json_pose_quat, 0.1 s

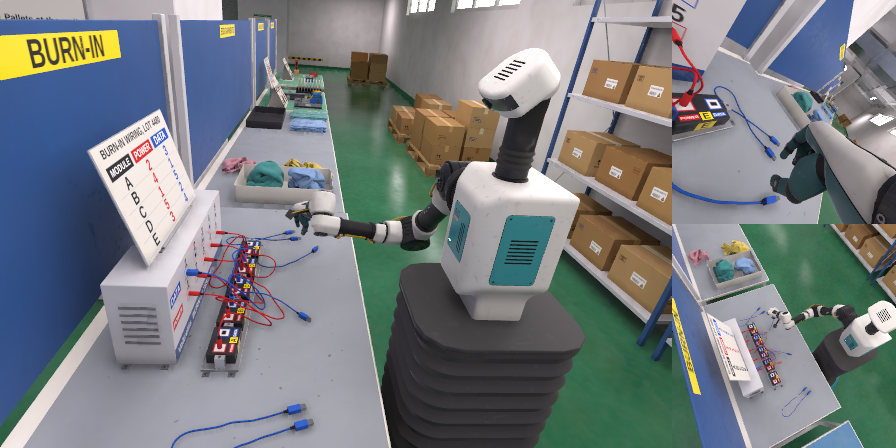R 401 -534 965, 2 -30 -95, 46 -85 28, 15, tips 15 26 124, 15 67 125, 6 43 75, -10 40 66, -21 39 60. Base. Camera 402 737 1619, -9 -89 -44, -100 6 8
{"arm": {"position": [0.401, -0.534, 0.965], "rotation": [0.150, 0.960, 0.234, -0.025], "gripper": 0.015, "thumb": [0.015, 0.026, 0.124], "index": [0.015, 0.067, 0.125], "middle": [0.006, 0.043, 0.075], "ring": [-0.010, 0.040, 0.066], "little": [-0.021, 0.039, 0.060]}, "base": [0.000, 0.000, 0.000]}

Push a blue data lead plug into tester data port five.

{"arm": {"position": [0.402, -0.540, 0.962], "rotation": [0.149, 0.960, 0.234, -0.026], "gripper": 0.014, "thumb": [0.015, 0.026, 0.125], "index": [0.015, 0.068, 0.125]}}
